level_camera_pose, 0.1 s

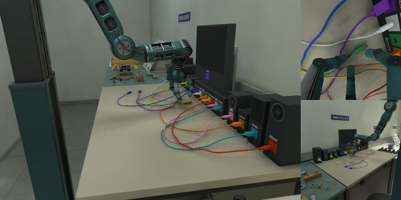R 141 317 1035, 20 98 4, 65 -10 -75, 37, tips 0 -18 153, 38 22 153, -15 9 153. Base. Camera 1210, -1 30 95, 100 3 0
R535579509520598504565490425037t500500500i500500500m500500500 B500500500

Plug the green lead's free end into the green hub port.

R538581510508600501566496425037i500499500m500499500
